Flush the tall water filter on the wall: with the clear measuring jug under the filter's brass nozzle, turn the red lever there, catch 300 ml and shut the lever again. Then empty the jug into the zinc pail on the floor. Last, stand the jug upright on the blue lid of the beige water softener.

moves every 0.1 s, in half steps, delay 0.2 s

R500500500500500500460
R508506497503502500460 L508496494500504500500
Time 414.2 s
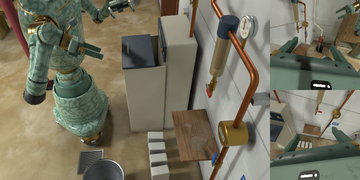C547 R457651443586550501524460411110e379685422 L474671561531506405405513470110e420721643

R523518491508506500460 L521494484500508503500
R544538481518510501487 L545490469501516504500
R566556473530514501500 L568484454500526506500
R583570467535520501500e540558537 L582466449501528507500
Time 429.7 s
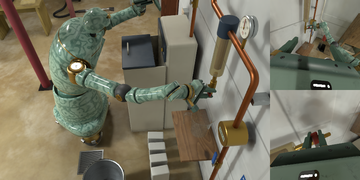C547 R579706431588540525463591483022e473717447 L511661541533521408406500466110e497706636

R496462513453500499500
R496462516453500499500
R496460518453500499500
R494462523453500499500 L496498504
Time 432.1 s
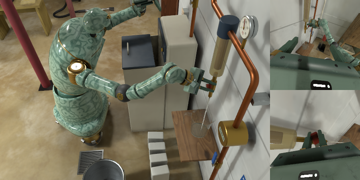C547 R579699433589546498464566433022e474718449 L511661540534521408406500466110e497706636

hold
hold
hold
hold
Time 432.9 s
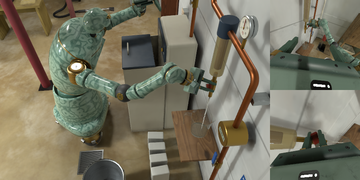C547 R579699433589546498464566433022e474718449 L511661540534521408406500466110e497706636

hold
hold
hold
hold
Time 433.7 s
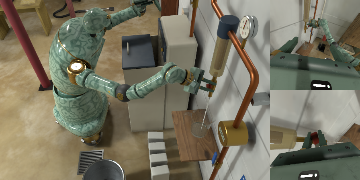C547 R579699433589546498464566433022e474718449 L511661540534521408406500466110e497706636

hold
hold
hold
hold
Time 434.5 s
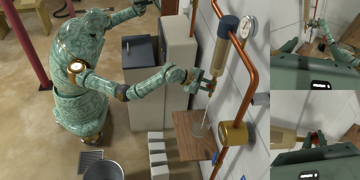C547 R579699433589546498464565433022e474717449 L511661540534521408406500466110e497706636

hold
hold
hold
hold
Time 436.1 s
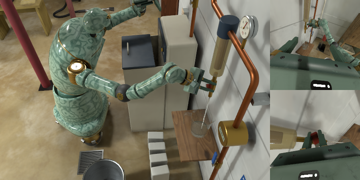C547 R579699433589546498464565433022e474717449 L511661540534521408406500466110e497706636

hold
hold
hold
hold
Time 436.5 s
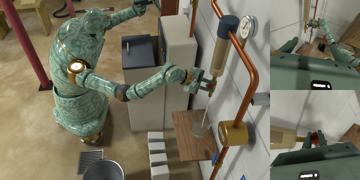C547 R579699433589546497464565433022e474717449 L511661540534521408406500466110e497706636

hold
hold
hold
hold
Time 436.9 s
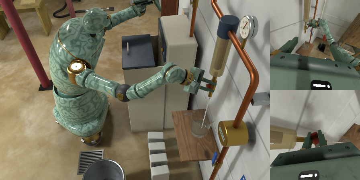C547 R579699433589546497464565433022e474717449 L511661540534521408406500466110e497706636

hold
hold
hold
hold
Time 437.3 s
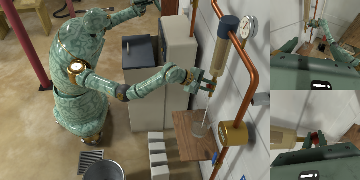C547 R579699433589546497464565433022e474717449 L511661540534521408406500466110e497706636

hold
hold
hold
hold
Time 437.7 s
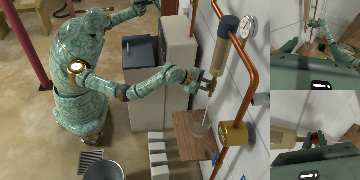C547 R579699433589546497464565433022e474717449 L511661540534521408406500466110e497706636

hold
hold
hold
hold
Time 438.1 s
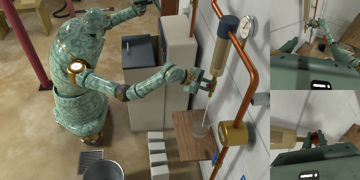C547 R579699433589546497464565433022e474717449 L511661540534521408406500466110e497706636

R496482516510498499500
R496488510523498500500
R496496504537498500500
R499504499548502500500
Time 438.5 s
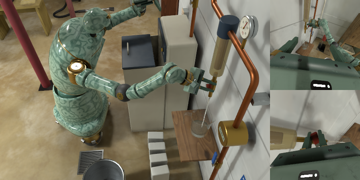C547 R579699433589546499465567435022e474717449 L511661541534521408406500466110e497706636

R499514493552504501500
R499520490552506501500 L499498499
R499524490552506501500
R499528490551506503500
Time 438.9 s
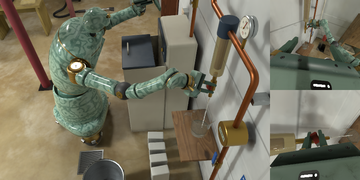C547 R579701432588546513465581452023e474715449 L510661541534521408406500466110e497706636

R499532493548504503500
R497536494547504501500
R497538497545504503500
R497542500542504503500
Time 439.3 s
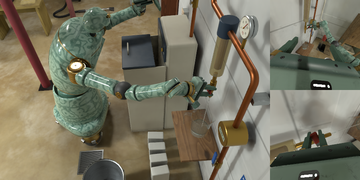C547 R579704432587541526464591480023e474713448 L510661541533521408406500466110e497706636

R499542504538504504500
R499542504534502505500
R499538504
R497536503 L500498497
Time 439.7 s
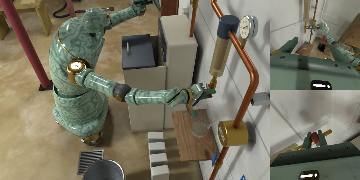C547 R579707432588532535464593505023e473717447 L510661541533521408406500466110e497706636

R501502499500500500500 L501500499
hold
L500498500
R499502499
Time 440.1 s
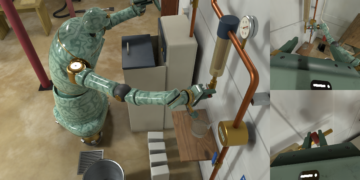C547 R579707432588530536466594506023e473717447 L510661541533521408406500466110e497706636

L499498499
R500502500504502501537
hold
hold
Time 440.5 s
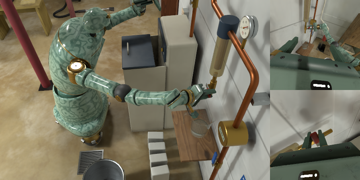C547 R579707432588530536466594506023e473717447 L510661541534521408406500466110e497706636

hold
R493494499
R480492494
R463488486
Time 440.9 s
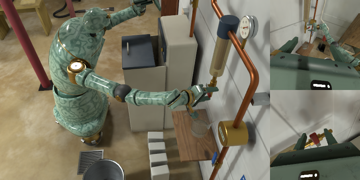C547 R579708432588530536465593508060e473717447 L510661541533521408406500466110e497706636

R440488478496500501500
R428498482487498501500
R438532503472496503500
R453566524458494506500
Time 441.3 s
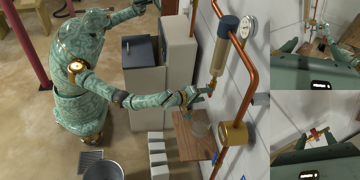C547 R570706428588531535465593506060e470724443 L510661541533521408406500466110e497706636

R463588537449492509500
R465598541442492510500
R466602543439494510500
R469604543439492510500
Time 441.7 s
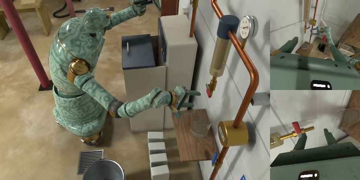C547 R560720433586545526461589475060e463740440 L511661541533521408406500466110e497706636

R475600540441492509500e465560507
R476600538439492510500e468556513
R482598538441494512500
R485596535442494510500
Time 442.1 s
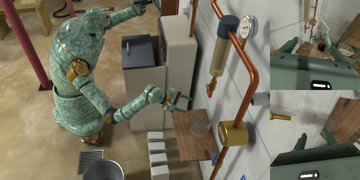C547 R553742442582558507458567438060e455755440 L510661541533521408406500466110e497706636

R487588533446494509500
R490580530451494507500
R493568527456494507500
R494558523463496506500
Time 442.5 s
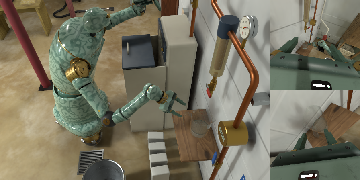C547 R550761449577561485458533415060e449764442 L510661541533521408406500466110e497706636

R494546517470498504500e492522517
R494536514477498503500
R497524511483498503500
R499514507490498501500
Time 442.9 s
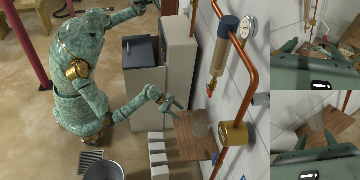C547 R549773453576559472460508409060e446769445 L510661541533521408406500466110e497706636

R497506503494500500500
hold
hold
R510504496
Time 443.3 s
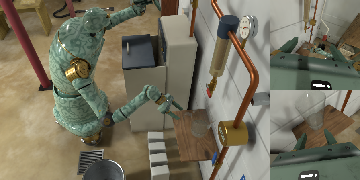C547 R549776455576557468460501408060e445771446 L510661541533521408406500466110e497706636

R521512490500498500500
R531522486
R538528481
R538526484
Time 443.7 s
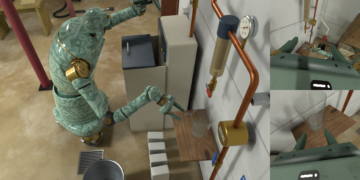C547 R553779453576557468461501408060e447770446 L510661541533521408406500466110e497706636

R534524486
R525518489
R516512493
R508504497
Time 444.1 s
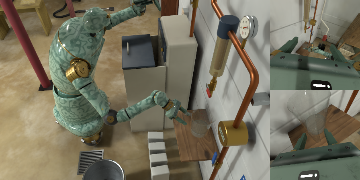C547 R560785450576557469461501408060e450768448 L510661541534521408406500466110e497706636

hold
hold
hold
R497498500500500500460
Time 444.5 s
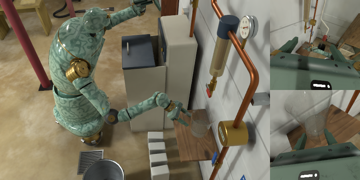C547 R562786449576557469461501408060e452767448 L510661541533521408406500466110e497706636

R497498500500500500460
R499498499500500500460
R500498500501500499477
hold
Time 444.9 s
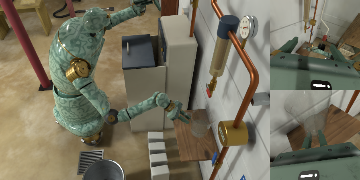C547 R562786449576557469461501408021e451767448 L510661541533521408406500466110e497706636

hold
hold
hold
R492492500
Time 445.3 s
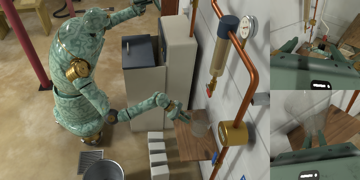C547 R562786449576557469461501408022e451767448 L510661541533521408406500466110e497706636

R479480499
R453470493500508500500
R424468489499520499500
R397472485500528497500
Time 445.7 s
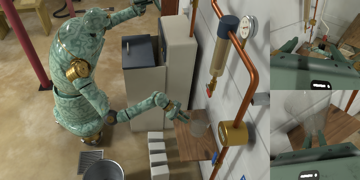C547 R559784449575558469461502408022e450768447 L511661541533521408406500466110e497706636

R384476481500532497500e438544506
R380480479500534497500
R378488484499536499500
R377498488501536499500
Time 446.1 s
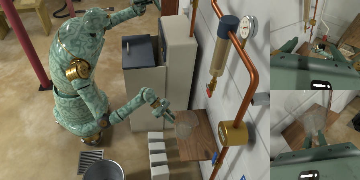C547 R536780445566559454442502419022e440774446 L510661541533521408406500466110e497706636

R377514494506536500500
R378532501510536501500
R383552510513534504500
R387564518516532504500
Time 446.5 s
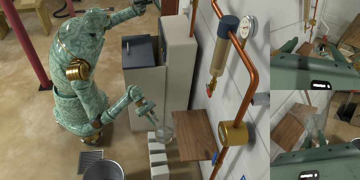C547 R510782443551563441423503437022e427784454 L510661541533521408406500466110e497706636

R390570520516532504500
R388574522517532506500
R391576522517532506500
R391576525517530506500
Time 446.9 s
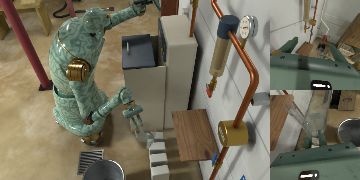C547 R486796447533572439410506458022e410793467 L511661541533521408406500466110e497706636

R390574523517530506500
R391574525518532504500
R391574525517532506500
R391574525517530506500
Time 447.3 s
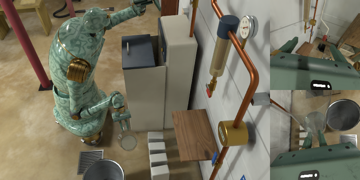C547 R464813452517582445402507480022e389793478 L510661541533521408406500466110e497706636

R394570525517530506500
R405562522514528506500
R422552519511522506500
R441538514507516504500
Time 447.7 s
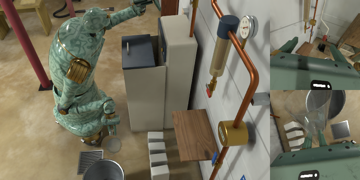C547 R441829457502589455400504503022e370786485 L510661541533521408406500466110e497706636

R459524510506512503500
R475512506
R490502501499502501500
hold
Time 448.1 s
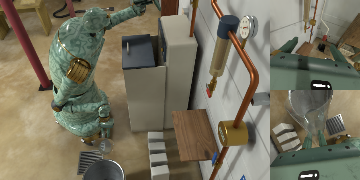C547 R429837460495592462401501515022e361781487 L510661541533521408406500466110e497706636

hold
hold
R499494496504500499500
R499492493513500499500
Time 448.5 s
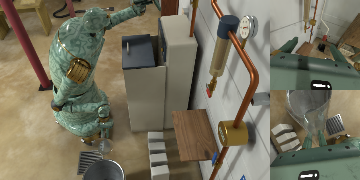C547 R429837460495592462401501515022e361781487 L510661541533521408406500466110e497706636

R497488489521500498500
R497482483527500496500
R497478480533500496500
R496478479535500496500e503498463
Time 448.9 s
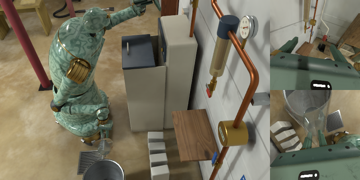C547 R429836458496597475401500516022e361780486 L510661541533521408406500466110e497706636

R497478477537500494500
R497478475535500496500
R496478467534500494500
R496480462534500494500
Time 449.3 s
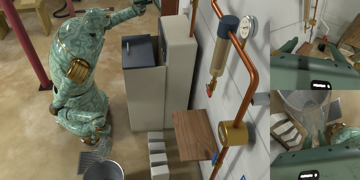C547 R428832453500600507401499515022e361779475 L510661541533521408406500466110e497706636

R493482456535500496500
R491482452534500497500e511478432
R493480451533500496500
R494480452534500494500
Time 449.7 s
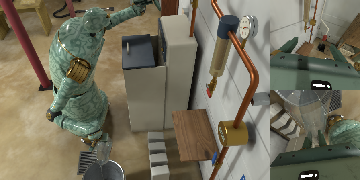C547 R427829445504595532401499515022e362776463 L510661541533521408406500466110e497706636

R494480452534500494500
R494480452533500496500
R494482458528500497500
R494486463525500497500
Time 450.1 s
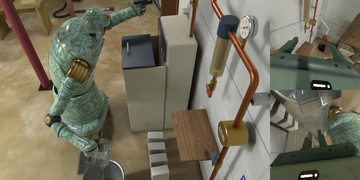C547 R426825435508582556401499515022e365770450 L510661541533521408406500466110e497706636

R496488473518502498500
R497492483510500499500
R499496493506500497500
R499498499503500500500
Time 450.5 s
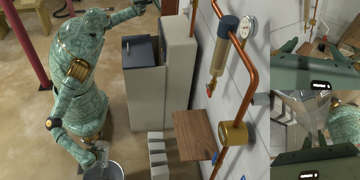C547 R425823428509571569401498515021e370765439 L510661541533521408406500466110e497706636

hold
hold
R499498499501500499500
hold
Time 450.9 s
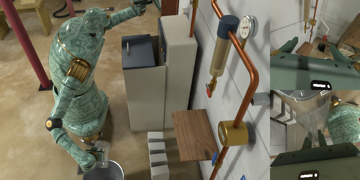C547 R425823428509570571401498515021e371764438 L510661541533521408406500466110e497706636

hold
hold
hold
hold
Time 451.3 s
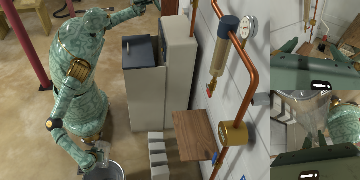C547 R425823428510570571401499515021e371764438 L510661541533521408406500466110e497706636

hold
hold
hold
hold
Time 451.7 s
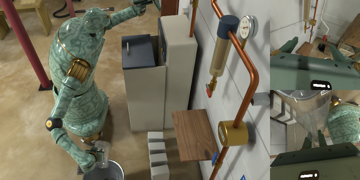C547 R425823428510570571401499515021e371764438 L510661541533521408406500466110e497706636

hold
hold
hold
hold
